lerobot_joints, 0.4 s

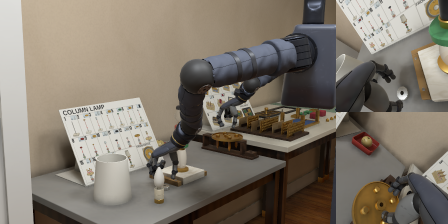R joints 75 72 -108 126 25 -60 88, 449 -296 132, 0 0 -100, 99 -15 0, 43, tips 15 18 125, 24 76 125, 6 76 125, -10 40 66, -21 39 60. L joints 78 56 -122 112 17 -53 101, 481 265 56, 0 0 -100, -99 -11 0, 49, tips 15 -15 125, 24 -79 126, 6 -79 126, -10 -40 66, -22 -39 59. Torso joints 729. Base. Camera -208 1562 560, 45 -87 -19, -89 -46 0
{"right_j1.pos": 74.8, "right_j2.pos": 71.5, "right_j3.pos": -107.7, "right_j4.pos": 126.2, "right_j5.pos": 25.0, "right_j6.pos": -59.9, "right_j7.pos": 87.7, "right_grip.pos": 45, "right_thumb_x.pos": 15.3, "right_thumb_y.pos": 17.8, "right_thumb_z.pos": 124.6, "right_index_x.pos": 23.6, "right_index_y.pos": 76.2, "right_index_z.pos": 125.4, "right_middle_x.pos": 6.3, "right_middle_y.pos": 76.2, "right_middle_z.pos": 125.1, "right_ring_x.pos": -9.7, "right_ring_y.pos": 40.5, "right_ring_z.pos": 66.3, "right_little_x.pos": -21.2, "right_little_y.pos": 39.3, "right_little_z.pos": 60.0, "left_j1.pos": 77.7, "left_j2.pos": 56.1, "left_j3.pos": -122.2, "left_j4.pos": 112.2, "left_j5.pos": 17.4, "left_j6.pos": -52.7, "left_j7.pos": 101.0, "left_grip.pos": 52, "left_thumb_x.pos": 15.3, "left_thumb_y.pos": -14.7, "left_thumb_z.pos": 124.5, "left_index_x.pos": 23.7, "left_index_y.pos": -79.3, "left_index_z.pos": 125.7, "left_middle_x.pos": 6.2, "left_middle_y.pos": -79.1, "left_middle_z.pos": 125.6, "left_ring_x.pos": -9.7, "left_ring_y.pos": -40.3, "left_ring_z.pos": 66.0, "left_little_x.pos": -21.5, "left_little_y.pos": -38.8, "left_little_z.pos": 59.1, "t1.pos": 729.4, "forward.pos": 0.0, "left.pos": 0.0, "turn_left.pos": 0.0}

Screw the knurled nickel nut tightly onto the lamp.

{"right_j1.pos": 74.8, "right_j2.pos": 71.6, "right_j3.pos": -107.7, "right_j4.pos": 126.2, "right_j5.pos": 25.1, "right_j6.pos": -59.9, "right_j7.pos": 87.6, "right_grip.pos": 46, "right_thumb_x.pos": 15.4, "right_thumb_y.pos": 17.5, "right_thumb_z.pos": 124.6, "right_index_x.pos": 23.6, "right_index_y.pos": 76.8, "right_index_z.pos": 125.3, "right_middle_x.pos": 6.3, "right_middle_y.pos": 76.3, "right_middle_z.pos": 125.0, "right_ring_x.pos": -9.7, "right_ring_y.pos": 40.5, "right_ring_z.pos": 66.4, "right_little_x.pos": -21.0, "right_little_y.pos": 39.3, "right_little_z.pos": 60.1, "left_j1.pos": 73.2, "left_j2.pos": 53.3, "left_j3.pos": -122.5, "left_j4.pos": 107.5, "left_j5.pos": 13.0, "left_j6.pos": -50.9, "left_j7.pos": 104.9, "left_grip.pos": 41, "left_thumb_x.pos": 15.4, "left_thumb_y.pos": -18.4, "left_thumb_z.pos": 124.6, "left_index_x.pos": 23.7, "left_index_y.pos": -74.1, "left_index_z.pos": 125.5, "left_middle_x.pos": 6.2, "left_middle_y.pos": -75.0, "left_middle_z.pos": 125.4, "left_ring_x.pos": -10.7, "left_ring_y.pos": -40.3, "left_ring_z.pos": 66.0, "left_little_x.pos": -21.5, "left_little_y.pos": -38.8, "left_little_z.pos": 60.1, "t1.pos": 728.9, "forward.pos": 0.0, "left.pos": -0.1, "turn_left.pos": 0.0}
